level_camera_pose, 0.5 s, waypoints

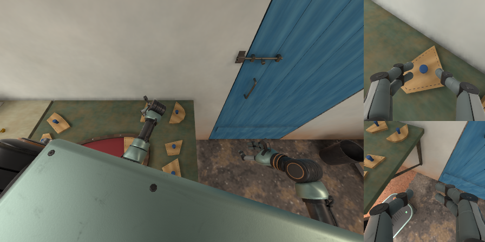R 310 615 204, -30 78 55, 88 0 47, 44, tips 0 -31 146, 12 30 147, -12 29 146. L -217 701 505, -40 75 53, 80 0 61, 44, tips 0 31 146, 12 -29 146, -12 -30 147. Base. Camera 776, 0 86 51, 100 0 0
R577654301470578555588500547044t500500500i500500500m500500500 L446675376460575553580500561044t500500500i500500500m500500500 B500500500

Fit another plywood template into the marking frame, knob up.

R577654301470578555588500547043t500501499i500500499m500500499 L444684379460575552579500561028t500491500i500509501m500509500 B500499500
